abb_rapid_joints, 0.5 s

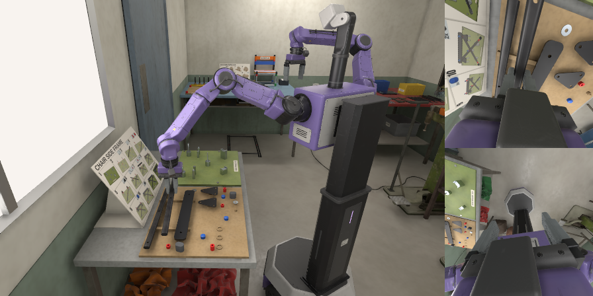R joints 151 24 72 99 3 -114 105, 356 -36 464, 0 0 -100, 0 -100 0, 94. L joints 137 48 -66 83 49 -52 -109, 178 734 82, 1 0 -100, -41 -91 -1, 21. Torso joints 777. Base. Camera -743 992 702, 80 -43 -41, -47 -88 1
T_ROB_R: MoveAbsJ [150.7,23.9,71.9,99.0,2.6,-114.2,105.2], vmax, fine, tool0;
T_ROB_R: g_MoveTo 94.0;
T_ROB_L: MoveAbsJ [136.8,48.1,-65.6,82.8,48.7,-52.0,-109.3], vmax, fine, tool0;
T_ROB_L: g_MoveTo 21.3;
Set_torso [777.3];
Set_base [0.0,0.0,0.0];

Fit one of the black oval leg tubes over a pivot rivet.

T_ROB_R: MoveAbsJ [150.7,24.1,72.0,99.2,2.4,-114.1,105.1], vmax, fine, tool0;
T_ROB_L: MoveAbsJ [133.9,26.3,-59.0,98.5,54.7,-50.7,-87.5], vmax, fine, tool0;
T_ROB_L: g_MoveTo 0.0;
